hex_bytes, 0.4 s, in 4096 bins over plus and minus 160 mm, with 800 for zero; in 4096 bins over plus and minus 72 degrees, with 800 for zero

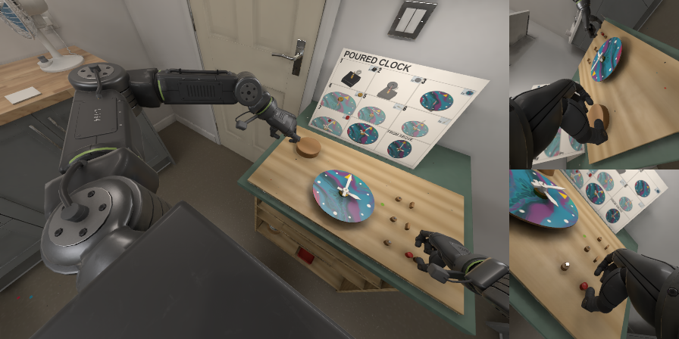R 399 460 83, -1 100 1, 44 0 90, 14, tips 14 21 91, 14 58 92, 5 36 62, -8 34 55, -18 33 50. L 96 382 401, 19 95 26, -89 6 45, 18, tips 14 -18 90, 14 -61 91, 5 -37 62, -8 -34 55, -18 -33 50. Base. Camera 503, 0 80 59, 100 0 0

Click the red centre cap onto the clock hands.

8017F6820800800800D30800800800800800800800800800800800800800800800800800800800800800C6E800800800800800800800800800800800800800800800800800800
